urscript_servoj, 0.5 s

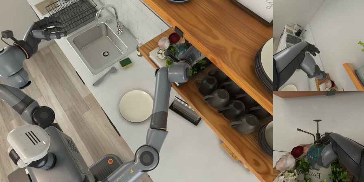R joints 98 26 -63 50 66 -43 71, 825 66 1567, 31 62 -72, 95 -15 27, 75, tips 16 2 125, 28 93 127, 6 94 124, -17 91 121. L joints 65 127 6 128 93 -94 155, 374 310 1820, 96 -18 -21, -15 -97 17, 78, tips 17 0 124, 28 -94 125, 6 -95 125, -17 -94 121. Torso joints 934. Camera 317 -306 2348, 22 39 -89, 81 -59 -6
servoj([1.7064, 0.4564, -1.0940, 0.8719, 1.1460, -0.7526, 1.2372]) # right
rq_move(56) # right
set_thumb([0.016, 0.002, 0.125]) # right
set_index([0.028, 0.093, 0.127]) # right
set_middle([0.006, 0.094, 0.124]) # right
set_ring([-0.017, 0.091, 0.121]) # right
servoj([1.1276, 2.2150, 0.0994, 2.2410, 1.6169, -1.6366, 2.7046]) # left
rq_move(47) # left
set_thumb([0.017, 0.000, 0.124]) # left
set_index([0.028, -0.094, 0.125]) # left
set_middle([0.006, -0.095, 0.125]) # left
set_ring([-0.017, -0.094, 0.121]) # left
set_torso([0.934])

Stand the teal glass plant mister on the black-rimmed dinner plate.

servoj([1.6268, 0.7411, -1.0851, 1.5472, 0.8926, -0.9984, 1.7048]) # right
rq_move(97) # right
set_thumb([0.018, 0.025, 0.124]) # right
set_index([0.027, 0.086, 0.127]) # right
set_middle([0.006, 0.082, 0.124]) # right
set_ring([-0.016, 0.092, 0.121]) # right
servoj([1.1444, 2.2064, 0.0871, 2.2432, 1.6124, -1.6443, 2.7019]) # left
rq_move(50) # left
set_middle([0.006, -0.093, 0.125]) # left
